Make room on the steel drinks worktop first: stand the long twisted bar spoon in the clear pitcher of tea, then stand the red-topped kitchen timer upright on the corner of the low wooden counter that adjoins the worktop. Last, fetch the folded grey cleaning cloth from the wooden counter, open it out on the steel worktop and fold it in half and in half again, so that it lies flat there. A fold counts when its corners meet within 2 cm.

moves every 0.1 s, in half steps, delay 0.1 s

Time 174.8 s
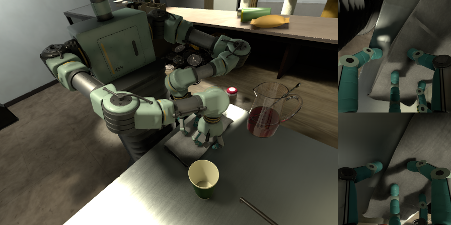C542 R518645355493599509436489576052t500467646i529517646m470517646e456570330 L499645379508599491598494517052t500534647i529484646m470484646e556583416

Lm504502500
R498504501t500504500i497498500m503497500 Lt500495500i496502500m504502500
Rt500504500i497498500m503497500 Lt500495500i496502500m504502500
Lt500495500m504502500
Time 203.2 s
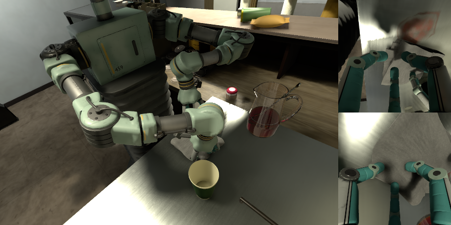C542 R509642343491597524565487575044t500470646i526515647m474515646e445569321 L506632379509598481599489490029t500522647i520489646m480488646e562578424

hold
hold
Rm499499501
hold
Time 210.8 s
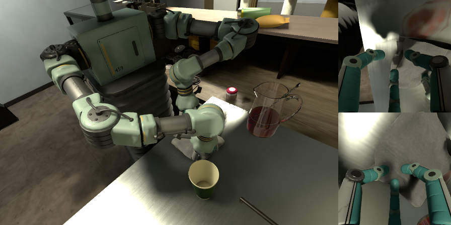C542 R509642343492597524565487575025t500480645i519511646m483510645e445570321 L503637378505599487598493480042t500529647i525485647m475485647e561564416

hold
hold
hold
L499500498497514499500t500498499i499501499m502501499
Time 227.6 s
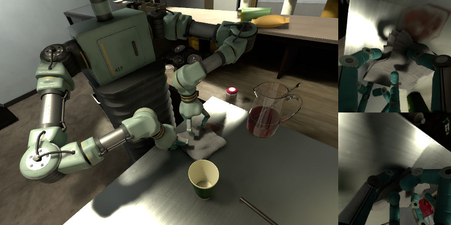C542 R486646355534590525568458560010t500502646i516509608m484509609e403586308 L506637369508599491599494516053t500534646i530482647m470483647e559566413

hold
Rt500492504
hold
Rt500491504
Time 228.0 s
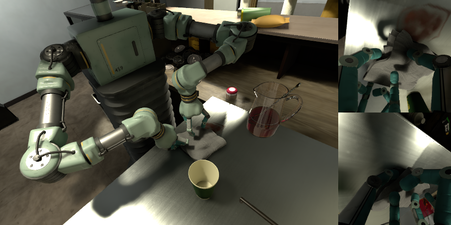C542 R486646355535590525568457560009t500501646i516509608m484509609e403586308 L506637369508599491599494516053t500534646i530482647m470483647e559566413

hold
hold
Rt500491505
hold
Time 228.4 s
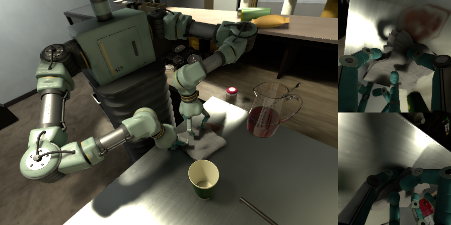C542 R486646355535590525568457560009t500501646i516509608m484509609e403586308 L507637369508599491599494516053t500534646i530482647m471483647e559566413

hold
L498490505
L500480509
L499472513e508478507
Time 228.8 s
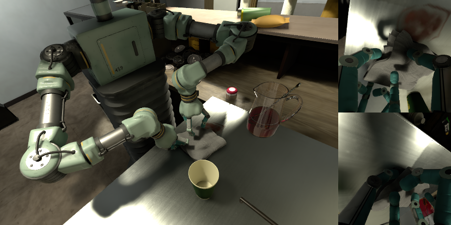C542 R486645355535590525568457560009t500501646i516509608m484509609e403586308 L506636370508599491599494515053t500534646i530482647m471483647e559565413

L501472513e508476507
Rt500490505 L500478511
hold
hold
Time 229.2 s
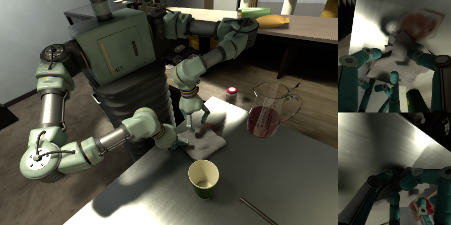C542 R486645355535590525568457560009t500501647i516509608m484509609e403586308 L507633371508599491599494515053t500534646i530482647m471483647e560562414

hold
hold
hold
hold
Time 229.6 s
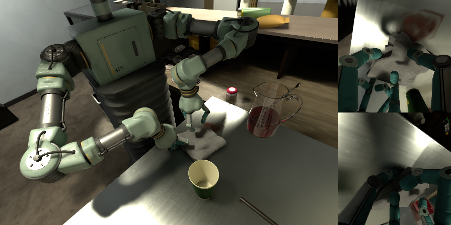C542 R486645356535590525568457560009t500500647i516509608m484509609e403586308 L507633371508599491599494516053t500534646i530482647m471483647e560562414

hold
hold
hold
Rt500490505
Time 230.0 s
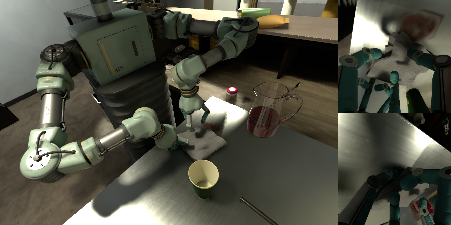C542 R486645356535590525568457560009t500500647i516509608m484509609e403586308 L507633371508599491599494516053t500534646i530482647m471483647e560562414

hold
hold
hold
Rt500489504
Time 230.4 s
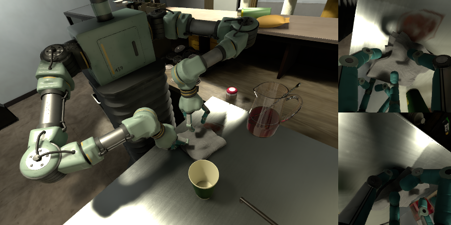C542 R486645356535590525568457560009t500500647i516509608m484509609e403586308 L507633371508599491599494516053t500534646i530482647m471483647e560562414

hold
hold
Rt500490505
L498498501497500499500t500506500i504498500m495498500
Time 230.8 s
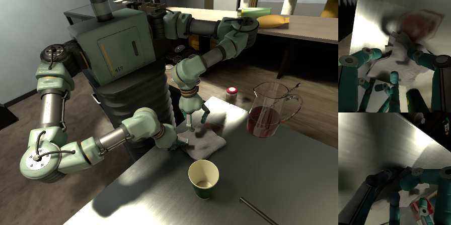C542 R486645356535590525568457560009t500499646i516509608m484509609e403586308 L507633371508599491599494516053t500534646i530482647m471483647e560562414

L502498495493502494500t500511500i509495500m491495500
L505500491487506491500m491495500
L508500488483508486500
L509500487480508485500
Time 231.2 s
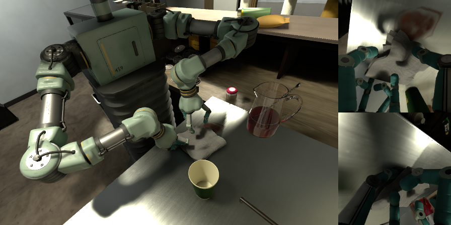C542 R486645356535590525568457560009t500500646i516509608m484509609e403586308 L508633370511598485599491514072t500544646i538478647m462478647e560562414

L509500487478508486500
L509502487480508485500
L508504488481508487500
L508508488483506488500
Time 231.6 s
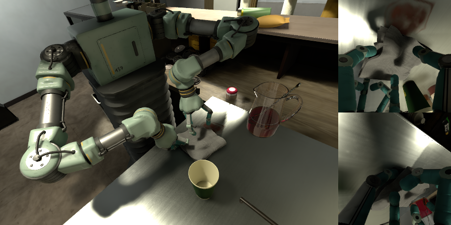C542 R486645356535590525568457560009t500500646i516509608m484509609e403586308 L510634367518595474598484511073t500545646i539478647m461478647e559561413

Rt500491505 L505512491
L502516495
L500518496
L501518497
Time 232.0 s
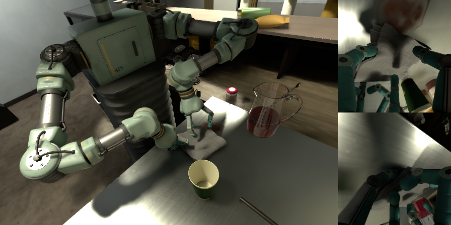C542 R486645355535590525568457560009t500500647i516509608m484509609e403586308 L510636366521593469598481510073t500545646i539478647m461478647e559563413

L501518497
L502518499
L504512505
L508506512
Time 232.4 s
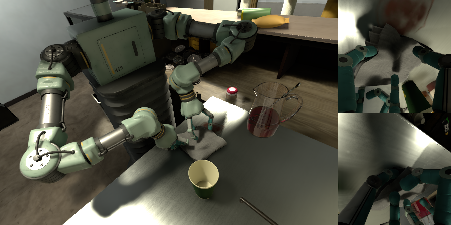C542 R486645355535590525568457560009t500500647i516509608m484509609e403586308 L511639365521593469598481510074t500545646i539478646m461478647e559566413

L511500515
L513500518
Rt500490505 L513498518
L513498518i501500500
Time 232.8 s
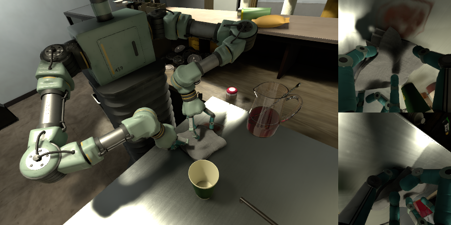C542 R486645355535590525568457560009t500500647i516509608m484509609e403586308 L513639368521593469598481510073t500545646i538477646m461478647e561566416

L513498518
L512498517e511492519
Li502500500
hold
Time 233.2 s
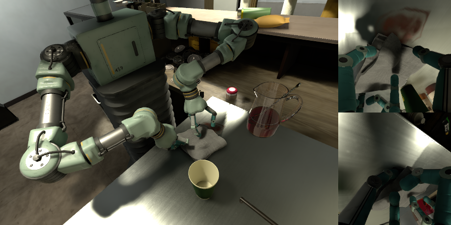C542 R486645355535590525568457560009t500500647i516509608m484509609e403586308 L515639370521593469598482510074t500545646i538477646m461478647e562565419

hold
Rt500490504
hold
Li501501501
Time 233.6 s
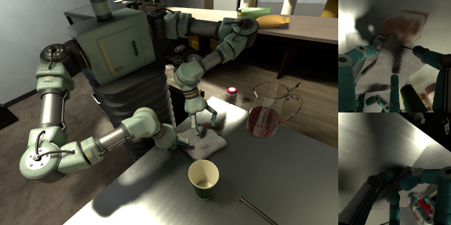C542 R486645355535590525568457560009t500500647i516509608m484509609e403586308 L515639370521593469598481510074t500545646i539477646m461478647e562565419

L498494501
L496486502
R496506502 L493482499
L487482495
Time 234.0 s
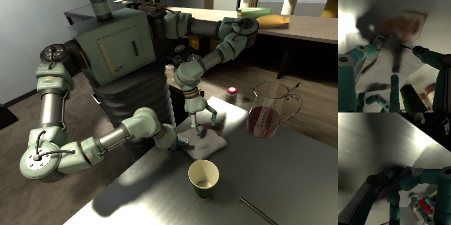C542 R486645355535590525568457560009t500500646i516509608m484509609e403586308 L515638370521593469598481510074t500545646i540478647m461478647e562564419

L483490492i499500499
L482498490
L488506492
L492512497i500499500
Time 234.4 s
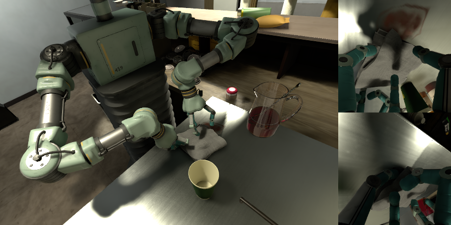C542 R486645355535590525568457560009t500500646i516509608m484509609e403586308 L513637369521593469598481510074t500545646i539478646m461478647e561564416

Rt500491505 L497514499
R499506503 L498516501
L499514503
L502508505
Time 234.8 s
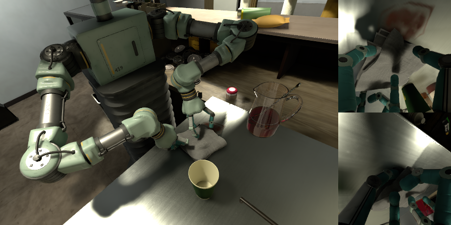C542 R486646355535590525568457560009t500501646i516509608m484509609e403586308 L512640369521593469598481510073t500545646i539478646m461478647e560566416

Rt500490505 L506504508
L509502511e505496511
L510502513e504492509
L510500513
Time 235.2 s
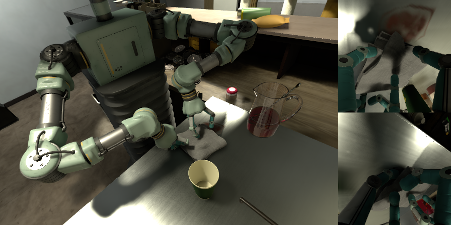C542 R486645355535590525568457560009t500501646i516509608m484509609e403586308 L513640370521593469598482510072t500545646i536477646m461478647e561566417

L508500514i504500501
L508500514499502498500i505500501
L508500514i506501501e504494509
L510500513i506501501e507488510
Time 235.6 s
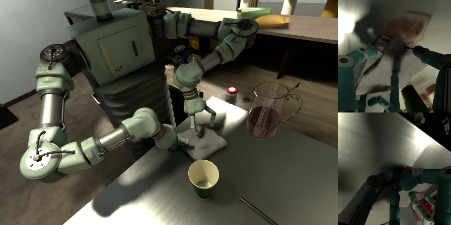C542 R486646355535590525568457560009t500501646i516509608m484509609e404586308 L514640371521593469598481510073t500545646i536476646m461478647e562565419

L509500511i507501501
Rt500489505 Li507502501
Li507502501
R496506502
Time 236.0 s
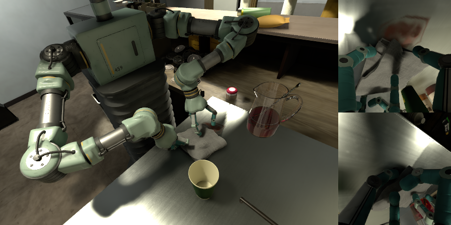C542 R486646355535590525568457560009t500501646i516509608m484509609e404586308 L515640372521593469598481510073t500545646i538477647m461478647e563563420

hold
Li507502500
hold
L499492503
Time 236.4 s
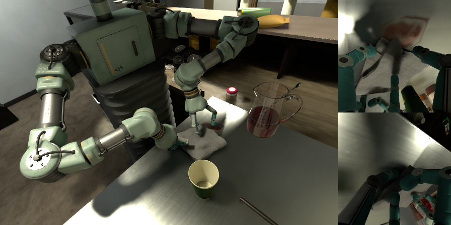C542 R486646355535590525568457560009t500501646i516509608m484509609e403586308 L515640372521593469598481510074t500545646i539478647m461478647e563563420

L499486503
L496478502
L494476501500500500500
L486478498i497499500
